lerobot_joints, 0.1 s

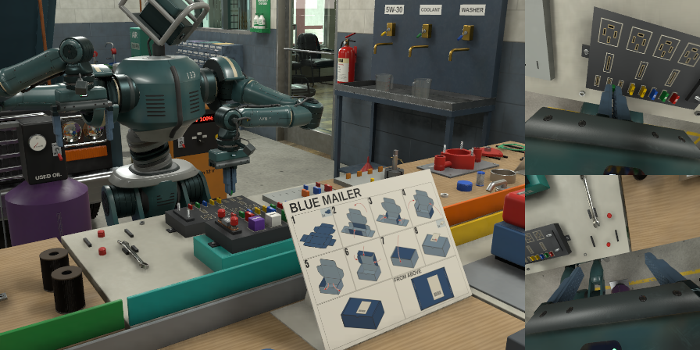R joints 109 77 -80 120 -71 112 -132, 336 -339 1125, 1 0 -100, -2 -100 0, 110. L joints 75 29 -85 121 77 -95 90, 337 65 920, 0 1 -100, -2 -100 -1, 4. Torso joints 405. Base. Camera 1672 -718 1431, -79 53 -29, 56 83 0
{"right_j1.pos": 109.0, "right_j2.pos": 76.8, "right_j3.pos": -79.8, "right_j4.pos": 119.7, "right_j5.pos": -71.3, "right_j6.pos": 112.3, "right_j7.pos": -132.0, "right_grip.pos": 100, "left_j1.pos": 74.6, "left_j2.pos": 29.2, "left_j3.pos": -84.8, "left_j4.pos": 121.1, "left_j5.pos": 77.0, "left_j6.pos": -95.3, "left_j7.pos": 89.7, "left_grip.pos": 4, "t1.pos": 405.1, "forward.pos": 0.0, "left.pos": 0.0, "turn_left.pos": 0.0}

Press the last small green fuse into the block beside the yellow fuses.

{"right_j1.pos": 109.0, "right_j2.pos": 76.8, "right_j3.pos": -79.8, "right_j4.pos": 119.7, "right_j5.pos": -71.3, "right_j6.pos": 112.2, "right_j7.pos": -132.0, "right_grip.pos": 100, "left_j1.pos": 73.8, "left_j2.pos": 26.5, "left_j3.pos": -85.5, "left_j4.pos": 119.2, "left_j5.pos": 75.7, "left_j6.pos": -94.7, "left_j7.pos": 90.6, "left_grip.pos": 0, "t1.pos": 405.1, "forward.pos": 0.0, "left.pos": -0.1, "turn_left.pos": 0.0}
